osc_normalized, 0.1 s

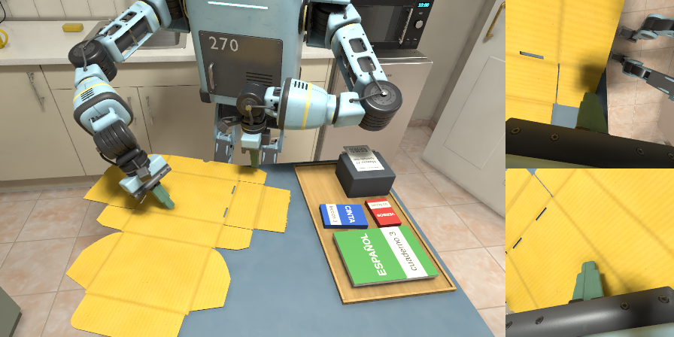R 534 -60 18, -2 48 -88, 89 -39 -23, 0. L 324 117 34, -3 7 -100, -100 -6 3, 0. Base. Camera 1023 279 612, -74 -18 -64, -26 97 3

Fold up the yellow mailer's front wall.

[0.000, 0.000, 0.000, 0.000, 0.000, 0.000, 1.00, -0.038, -0.174, -0.008, -0.019, -0.064, 0.006, 1.00, 0.000, 0.000, 0.000]
